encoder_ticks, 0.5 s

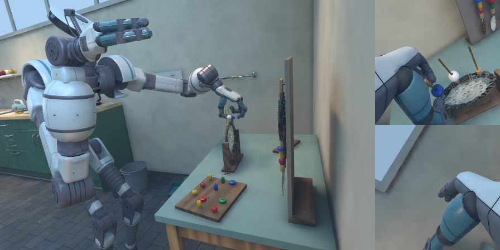R joints 68 14 4 132 19 -82 101, 739 -226 596, 73 68 3, 68 -72 -9, 119, tips 21 -14 152, 30 130 154, 6 130 155. L joints 70 66 -39 121 47 -82 54, 684 353 215, 0 0 -100, -99 -17 0, 25, tips 25 -27 133, 25 -89 135, 8 -54 93. Torso joints 423. Base. Camera 1161 -660 501, -58 77 -25, 81 57 -13
2820,2213,2096,3551,2265,1113,3194,119,21,-14,152,30,130,154,6,130,155,2848,2796,1602,3429,2586,1116,2661,25,25,-27,133,25,-89,135,8,-54,93,423,0,0,2048

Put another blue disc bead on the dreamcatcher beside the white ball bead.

2816,2213,2096,3551,2265,1114,3193,119,21,-14,152,30,130,154,6,130,155,2889,2796,1609,3433,2620,1080,2652,25,25,-27,133,25,-89,135,8,-55,92,425,0,0,2048
